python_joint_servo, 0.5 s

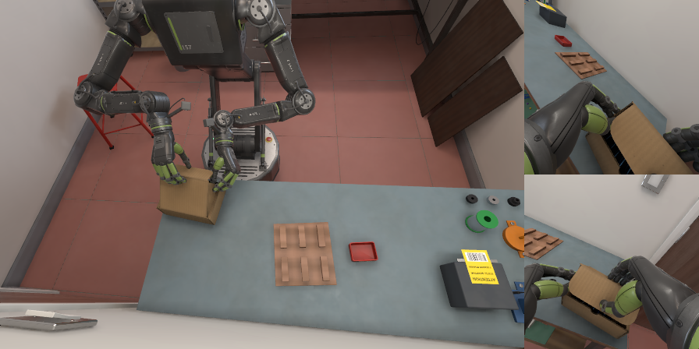R joints 65 27 -71 111 23 -76 83, 534 0 148, 26 30 -92, 96 -2 26, 46, tips 15 16 124, 21 77 125, 4 78 125, -13 78 122, -27 79 110. L joints 36 29 -61 112 -20 -79 149, 558 92 98, 77 -48 -42, -52 -86 4, 1, tips 14 -35 125, 24 -51 126, 6 -50 124, -10 -42 59, -22 -41 53. Torso joints 372. Base. Camera 872 327 813, -45 -11 -88, -8 99 -8
right.servo_j([1.134, 0.473, -1.247, 1.941, 0.404, -1.331, 1.453])
right.gripper.move(0.046)
right.move_thumb(0.015, 0.016, 0.124)
right.move_index(0.021, 0.077, 0.125)
right.move_middle(0.004, 0.078, 0.125)
right.move_ring(-0.013, 0.078, 0.122)
right.move_little(-0.027, 0.079, 0.110)
left.servo_j([0.625, 0.505, -1.069, 1.948, -0.353, -1.383, 2.604])
left.gripper.move(0.001)
left.move_thumb(0.014, -0.035, 0.125)
left.move_index(0.024, -0.051, 0.126)
left.move_middle(0.006, -0.050, 0.124)
left.move_ring(-0.010, -0.042, 0.059)
left.move_little(-0.022, -0.041, 0.053)
torso.move(0.372)
base.move(0.000, 0.000, 0.000)

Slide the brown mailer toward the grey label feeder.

right.servo_j([1.119, 0.463, -1.254, 1.946, 0.373, -1.357, 1.480])
right.gripper.move(0.043)
right.move_thumb(0.014, 0.018, 0.125)
right.move_middle(0.004, 0.076, 0.125)
right.move_little(-0.027, 0.080, 0.109)
left.servo_j([0.628, 0.507, -1.063, 1.958, -0.339, -1.394, 2.593])
left.gripper.move(0.000)
left.move_thumb(0.014, -0.034, 0.125)
left.move_index(0.024, -0.052, 0.126)
left.move_middle(0.006, -0.051, 0.124)
left.move_little(-0.021, -0.041, 0.052)
